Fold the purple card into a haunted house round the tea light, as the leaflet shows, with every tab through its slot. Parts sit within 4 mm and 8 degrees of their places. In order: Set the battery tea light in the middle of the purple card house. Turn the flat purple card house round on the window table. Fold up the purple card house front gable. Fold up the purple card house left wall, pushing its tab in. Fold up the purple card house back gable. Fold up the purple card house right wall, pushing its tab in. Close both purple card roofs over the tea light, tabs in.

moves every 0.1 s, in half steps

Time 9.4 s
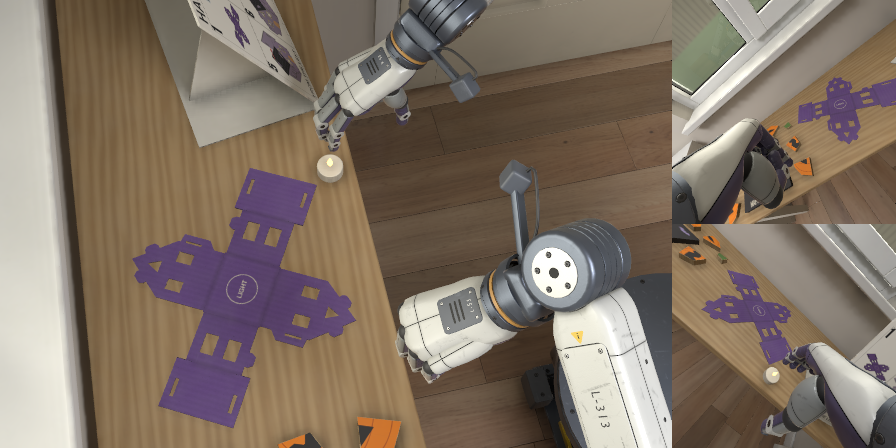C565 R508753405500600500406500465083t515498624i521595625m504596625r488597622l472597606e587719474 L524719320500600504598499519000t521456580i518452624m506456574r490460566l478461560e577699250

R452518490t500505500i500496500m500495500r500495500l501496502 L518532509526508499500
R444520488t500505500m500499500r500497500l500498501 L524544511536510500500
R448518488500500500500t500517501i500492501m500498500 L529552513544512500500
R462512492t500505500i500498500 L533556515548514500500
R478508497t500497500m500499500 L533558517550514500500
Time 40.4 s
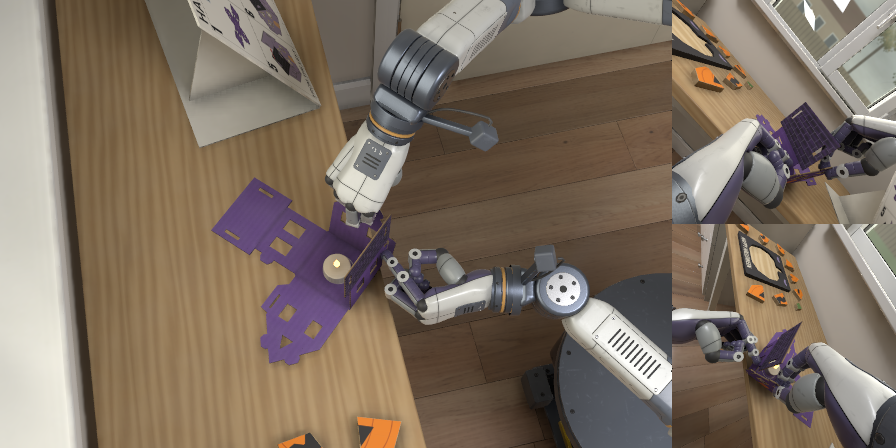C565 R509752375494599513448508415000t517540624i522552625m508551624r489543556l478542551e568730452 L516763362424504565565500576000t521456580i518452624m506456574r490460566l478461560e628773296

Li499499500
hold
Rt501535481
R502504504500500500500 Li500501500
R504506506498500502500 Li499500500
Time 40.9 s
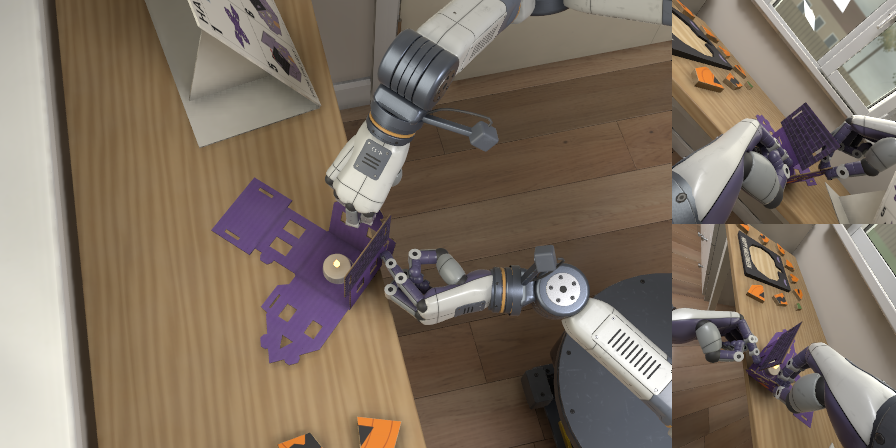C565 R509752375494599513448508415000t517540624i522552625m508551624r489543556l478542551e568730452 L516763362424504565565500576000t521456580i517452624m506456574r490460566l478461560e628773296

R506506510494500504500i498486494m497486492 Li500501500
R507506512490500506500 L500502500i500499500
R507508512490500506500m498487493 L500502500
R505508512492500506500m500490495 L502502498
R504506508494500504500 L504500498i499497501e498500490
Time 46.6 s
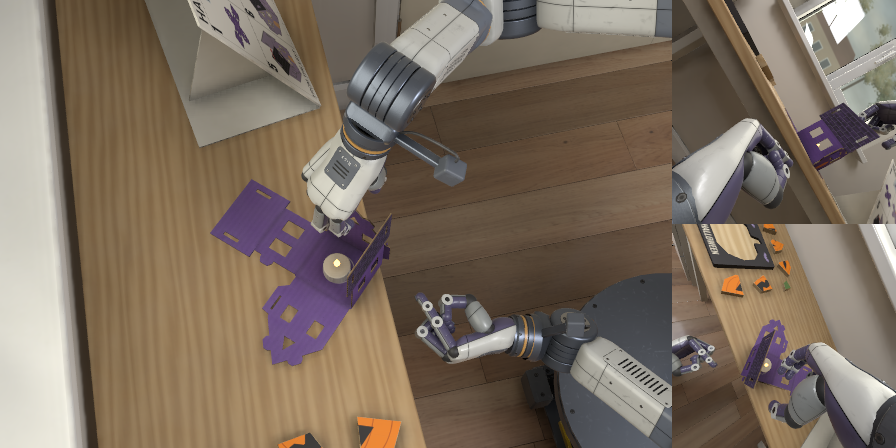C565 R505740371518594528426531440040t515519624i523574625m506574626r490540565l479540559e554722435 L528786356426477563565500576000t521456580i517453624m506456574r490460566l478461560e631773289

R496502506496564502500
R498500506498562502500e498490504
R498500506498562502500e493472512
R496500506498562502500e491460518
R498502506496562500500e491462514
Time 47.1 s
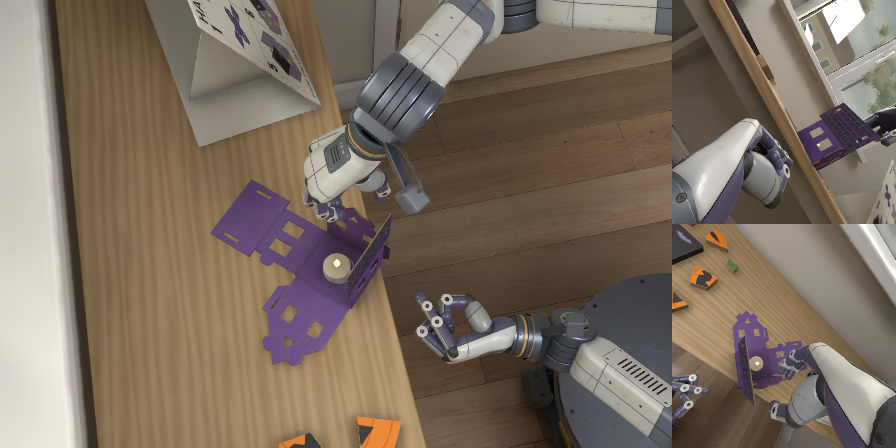C565 R505741372527595512405529486040t515519624i523574625m506574626r490540566l479540559e553718437 L528786356426477563565500576000t521456580i517453624m506456574r490460566l478461560e631773289

R498500506496562500500e490458510
R498500508498564500500e490454508
R498500508498564502500e490448508
R500500508498562502500e490446506
R500500506496562502500e490448502
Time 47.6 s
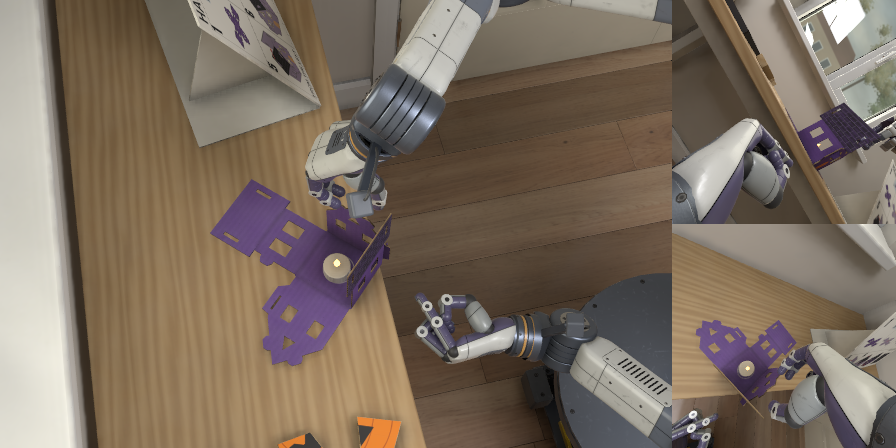C565 R504741373528596494412528537040t515519624i523574625m506574626r490540566l479540559e550706439 L528786356426477563565500576000t521456580i517453624m506456574r490460566l478461560e631773289

R500500506496562500500e490448498
R500500506496562500500e492448498
R500500508498562500500e494446498
R500500506498562502500e492446492
R500500506498562502500e494446490 Le500504500
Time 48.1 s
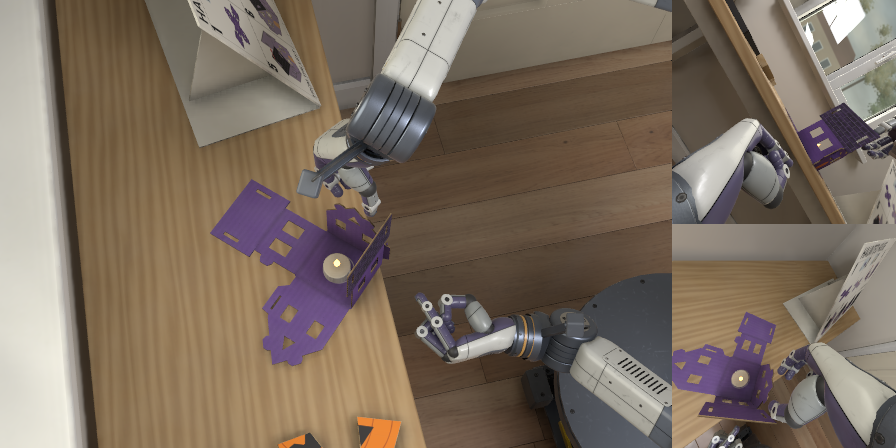C565 R504741374519596478443529576040t515519624i523574625m506574626r490540566l479540559e549693438 L528786356426477563565500576000t521456580i517453624m506456574r490460566l478461560e630773290

R502500504498560500500e496450490
R502498504498556500500
R502500504498544500500e498488494
R500500502498530500500
R498500502
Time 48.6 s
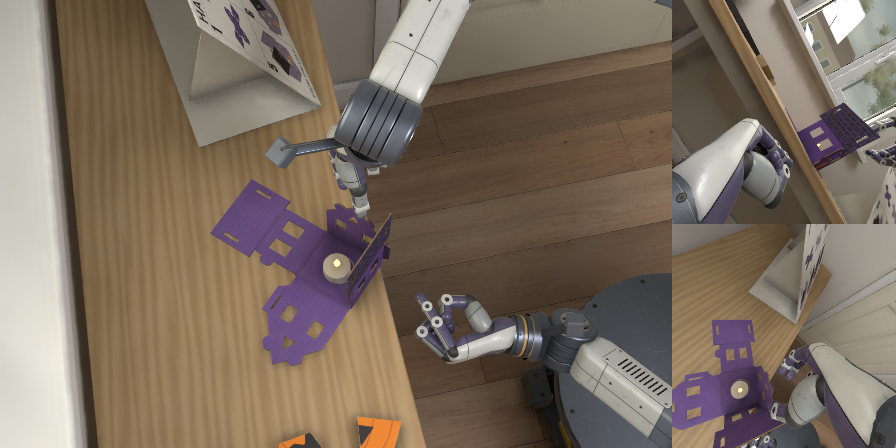C565 R504741375507595470479531593040t515519624i523574625m506574626r490540566l479540559e548687436 L528786356426477563565500576000t521456580i517453624m506456574r490460566l478461560e631774289

R500500500500504500500
hold
hold
R500508500
R500516498
R502532498
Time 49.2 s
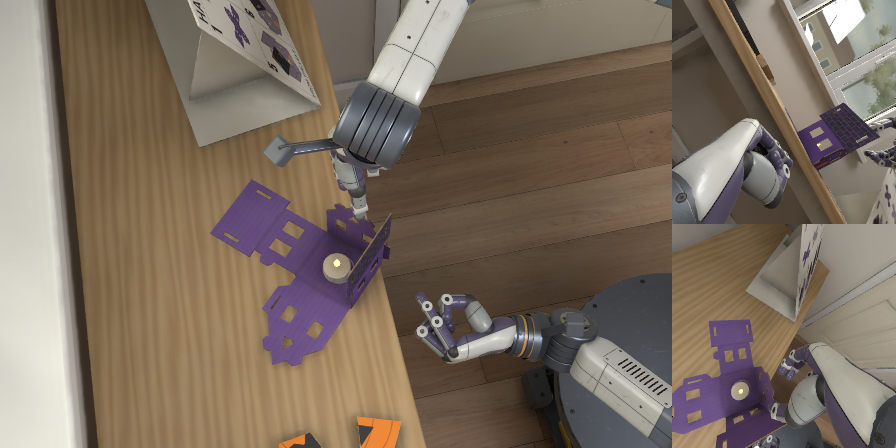C565 R504743375507595470481531593040t515519624i523574625m506574626r490540566l479540559e548688436 L528786356426477563565500576000t521456580i517453624m506456574r490460566l478461560e631774289

R502544498500498500500
R502552500500496500500
R500550500500492500500
R498538500500484500500
R498524500500474500500
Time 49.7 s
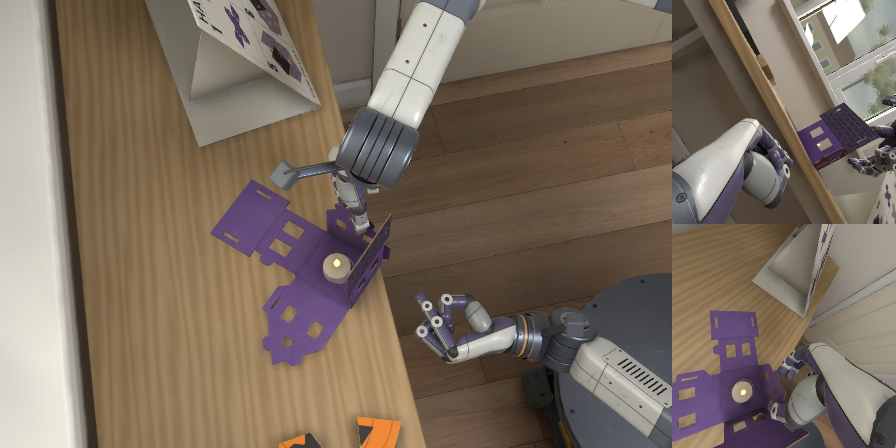C565 R504754375509595470475531592040t515519624i523574625m506574626r490540566l479540559e548693436 L528786356426477563565500576000t521456580i517453624m506456574r490460566l478461560e631774289

R498512502500466500500
R496504502498460500500e505490514
R492500504498456500500
R486498503500454502500
R484500505500452502500
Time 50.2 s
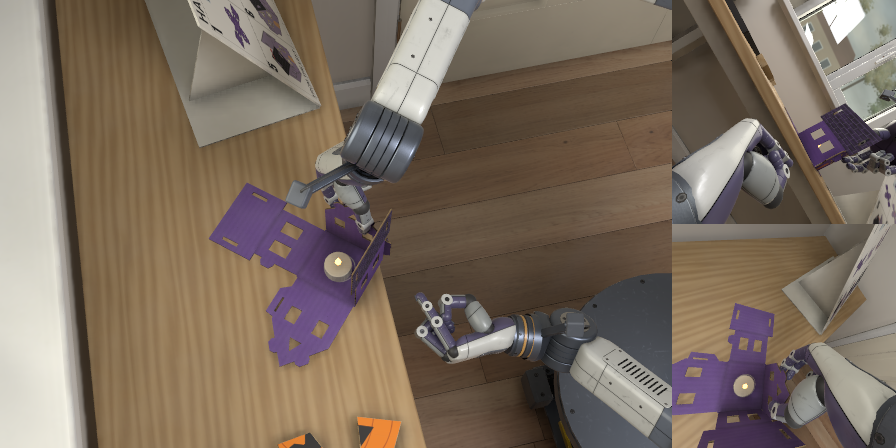C565 R503755375519595475445531578040t515519624i523574626m506574626r490540566l479540559e549692439 L528786356426477563565500576000t521456580i517453624m506456574r490460566l478461560e631774289

R482500503500452500500
R480500503500450500500
R480500501498450500500
R480500499498450500500
R480500499500450502500e502494504
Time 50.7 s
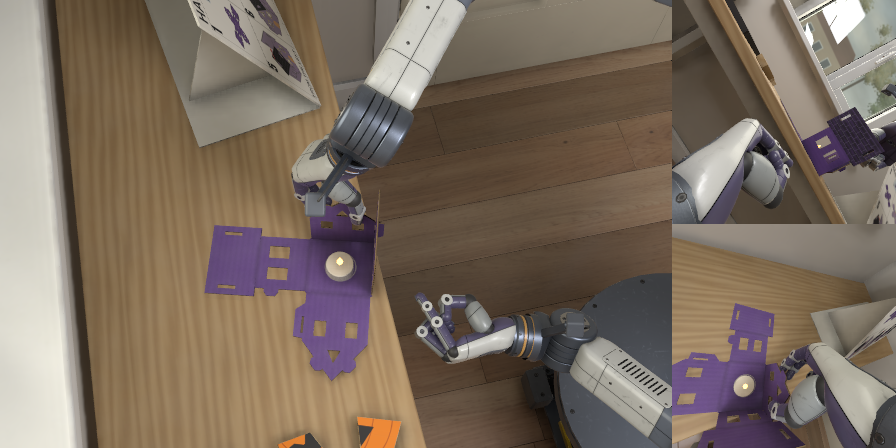C565 R498755376528595484418532547040t515519624i523574626m506574626r490540566l479540559e550692442 L528786356426477563565500576000t521456580i517453624m506456574r490460566l478461560e631774289

R480500495500450502500
R482500495500450502500
R484502491498450500500
R482500491498450500500
R482500489498450500500
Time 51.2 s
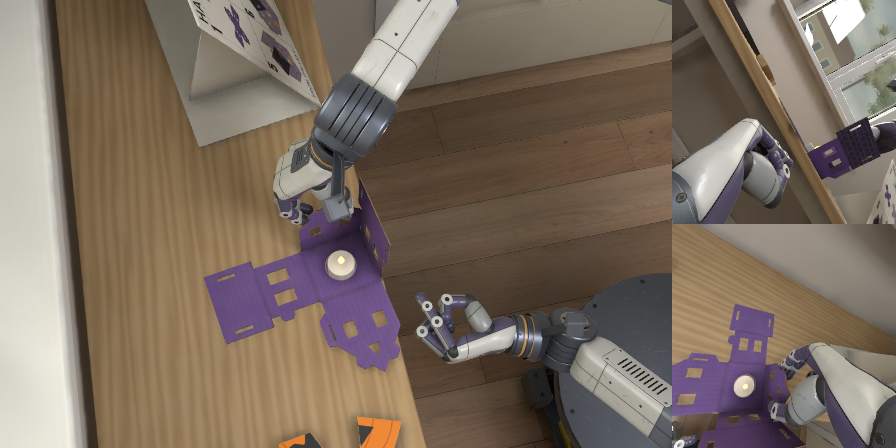C565 R494755375532595497405532508040t515519624i523574626m506574626r490540566l479540559e550692442 L528786356426477563565500576000t521456580i517453624m506456574r490460566l478461560e631773289

R485500487500450500500
R489500485500450500500e494498490
R489500485500450500500
R489500485498452502500
R491500484498450500500
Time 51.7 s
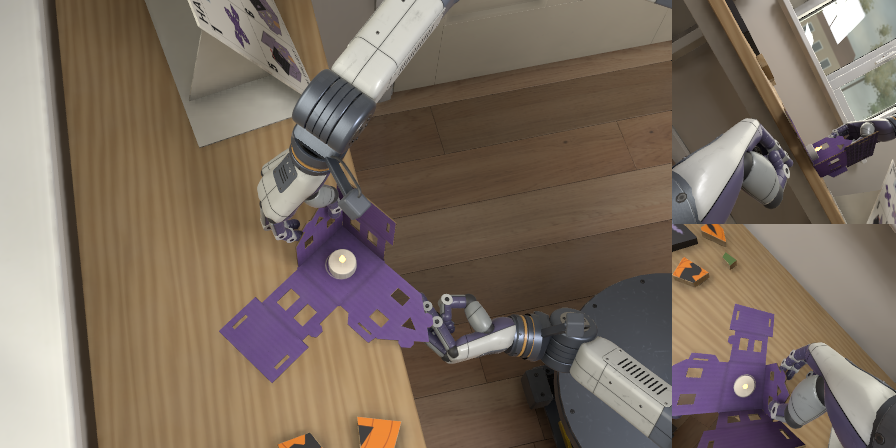C565 R490755372530595511411532467040t515519624i523574626m506574626r490540566l479540559e549693440 L528786356426477563565500576000t521456580i517453624m506456574r490460566l478461560e631773289

R493500482500450500500
R495500482500450500500
R495500482500450502500
R497500482498450500500
R499500480498450500500e491504478
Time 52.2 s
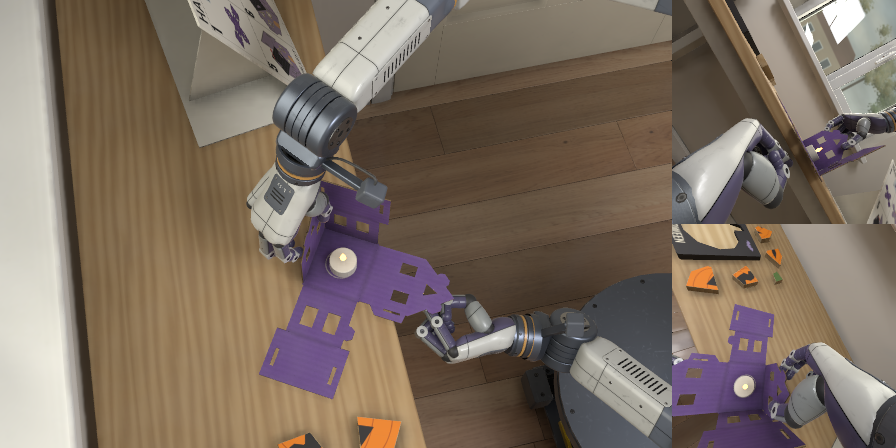C565 R489755368522595522433531433040t515519624i523574626m506574626r490540566l479540559e547695436 L528786356426477563565500576000t521456580i517453624m506456574r490460566l478461560e631773289

R501500480500450500500e495502482
R503500480500450502500e493502480
R505500482500450500500
R507498482498450500500
R509502482500450500500
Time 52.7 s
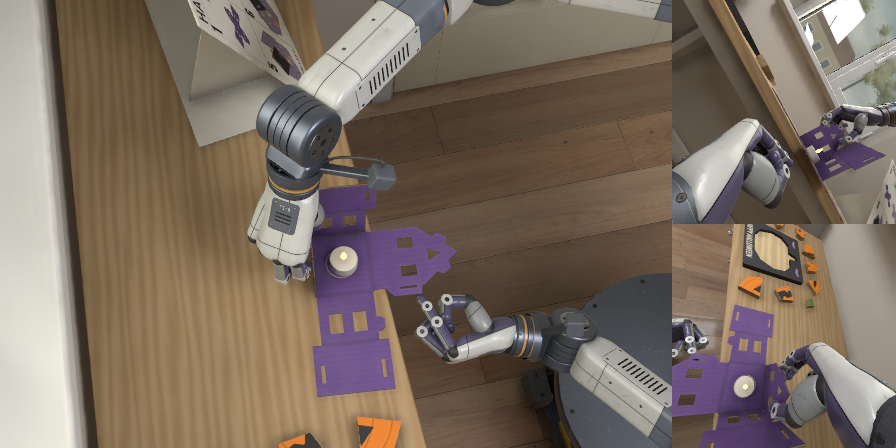C565 R489755364511595529468531410040t515519624i523574626m506574626r490540566l479540559e546697430 L528786356426477563565500576000t521456580i517453624m506456574r490460566l478461560e631773289

R509500482500450500500
R511500482500450500500
R513500485500450500500
R515500485500450500500
R517500487500450500500e495500480
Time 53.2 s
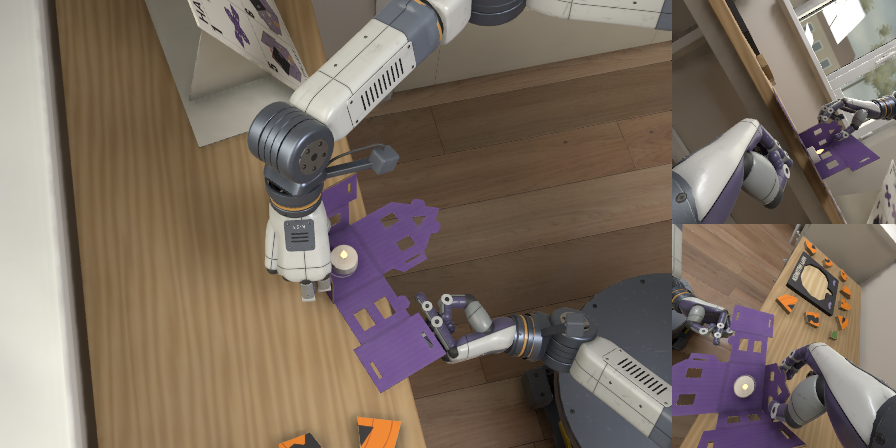C565 R491755360497595531509531405040t515519624i523574626m506574626r490540566l479540559e544699424 L528786356426477563565500576000t521456580i517453624m506456574r490460566l478461560e631773289

R517500489500450500500e495500480
R516500491500452500500e497498484
R516500493498458498500
R512500495500468500500
R508500496500480500500
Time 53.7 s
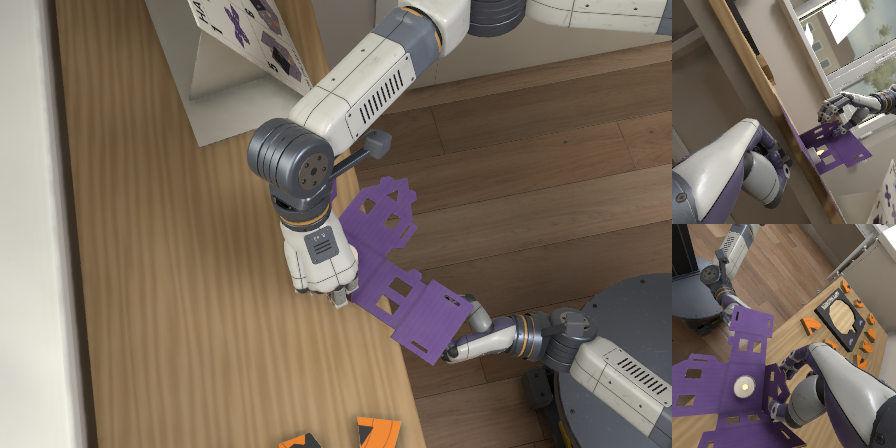C565 R495755357486595527544531415040t515519624i523574626m506574626r490540566l479540559e543699421 L528786356426477563565500576000t521456580i517453624m506456574r490460566l478461560e631773289

R504500498500490500500
hold
hold
hold
R500500500500506500500
R498500500500512500500
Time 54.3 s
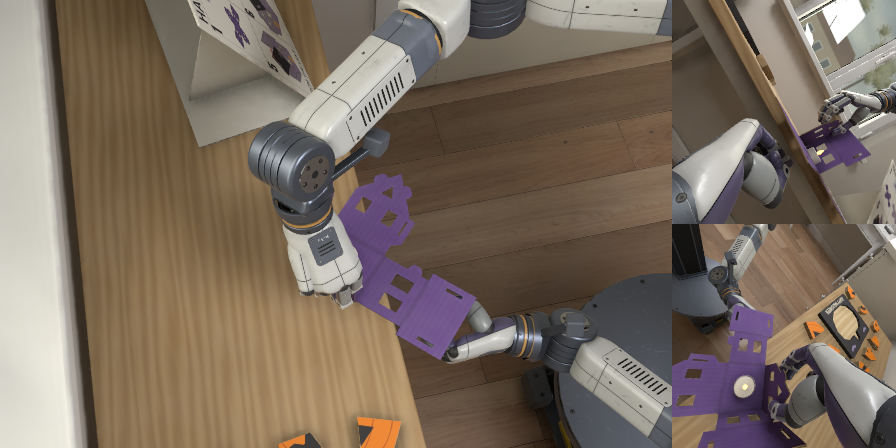C565 R495755357485595527546531417040t515519624i523574626m506574626r490540566l479540559e543699420 L528786356426477563565500576000t521456580i517453624m506456574r490460566l478461560e631773289

R498498502500518500500
R498492502500524500500
R498478500500526500500
R498462500500522500500
R500446502500514500500
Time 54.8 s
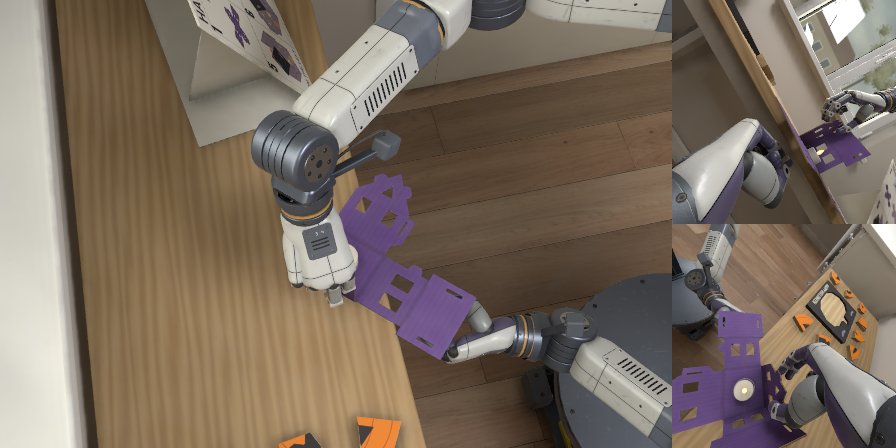C565 R495751357491595529530530410040t515519624i523574626m506574626r490540566l479540559e544697423 L528786356426477563565500576000t521456580i517453624m506456574r490460566l478461560e631773289

R502438506500508500500e501468512
R509444516496506500500e509470532
R519454527488506501500
R530472543476510505500
R538482554464514506500
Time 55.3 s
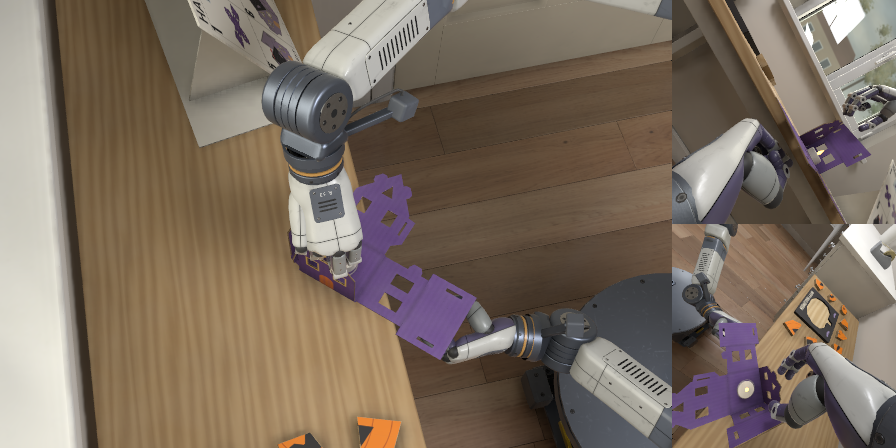C565 R498739362491597522523523406040t515519624i523574626m506574626r490540566l479540559e547693434 L528786356426477563565500576000t521456580i517453624m506456574r490460566l478461560e631774289

R541490562454516508500
R541494562450518510500
R541502562448518510500
R541510564446518510500
R539516564446518510500e614524599
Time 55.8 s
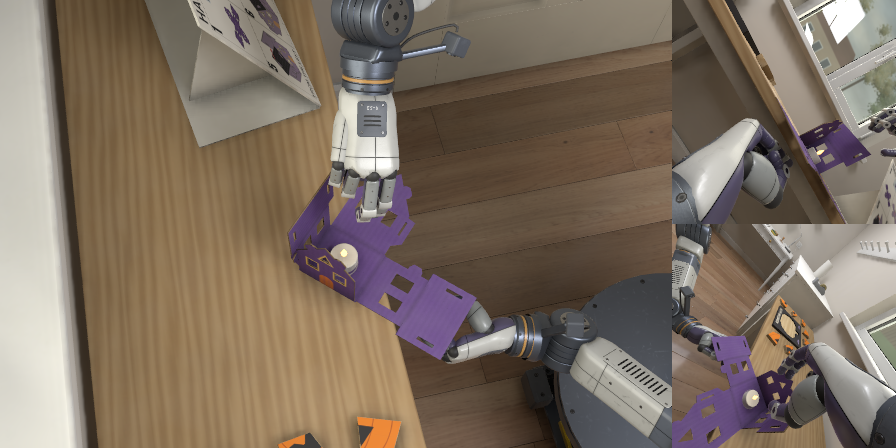C565 R509738375483597482509483402040t515519624i523574626m506574626r490540566l479540559e568702465 L528786356426478563565500576000t521456580i517453624m506456574r490460566l478461560e631774289

R537522564446518510500e614514585
R535524560448518510500e607504569
R534524557450518510500
R524520543462514508500
R513514527476508505500
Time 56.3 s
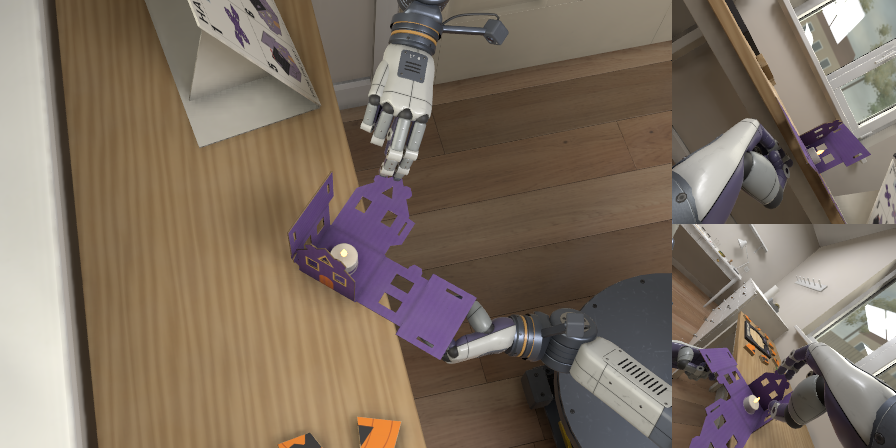C565 R517743388470579447498444417040t515519624i523574626m506574626r490540566l479540559e593703482 L528786356426477563565500576000t521456580i517453624m506456574r490460566l478461560e631774289

R507510512486504503500
R506508506488502501500e514516503
R508508506488504501500e524534503
R507510512488504501500e528544501
R507510514488504501500e532544501
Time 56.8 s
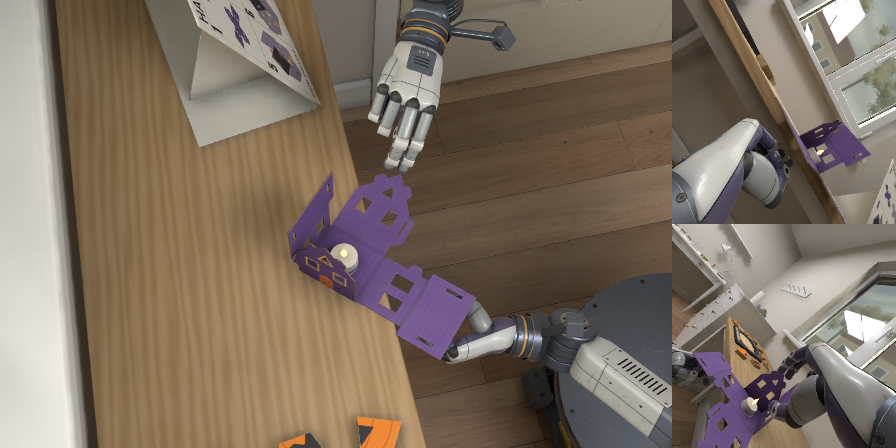C565 R519744391466572440496435424040t515519624i523574626m506574626r490540566l479540559e599708483 L528786356426477563565500576000t521456580i517453624m506456574r490460566l478461560e631774289

R507508514488504503500e530542499
R507510514488506503500e534546497
R513520521478508505500e548570490
R517534529468512507500e567604475
R521546535460514508500e586630456
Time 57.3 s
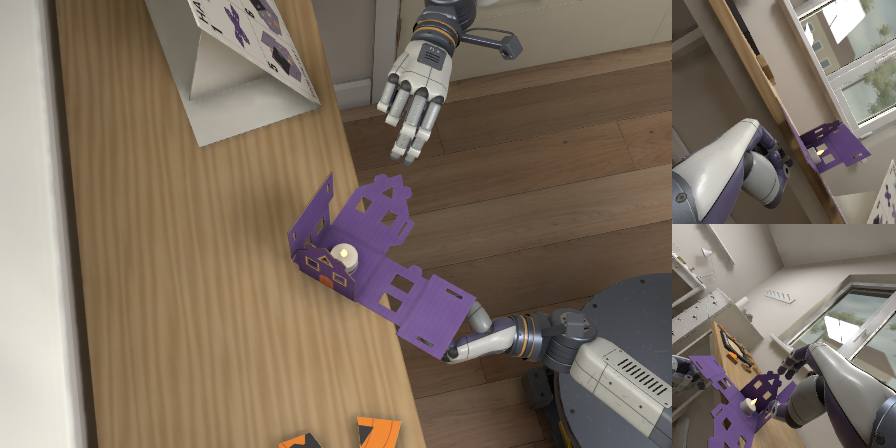C565 R521748395460560431495423437040t515519624i523574626m506574626r490540566l479540559e610724481 L528786356426477563565500576000t521456580i517453624m506456574r490460566l478461560e631774289

R522554539454518510500e593646428
R524560537448518510500e590650400
R525564535446518510500e577638379
R523566531448518510500e556620366
R519568523452518510500e534600363
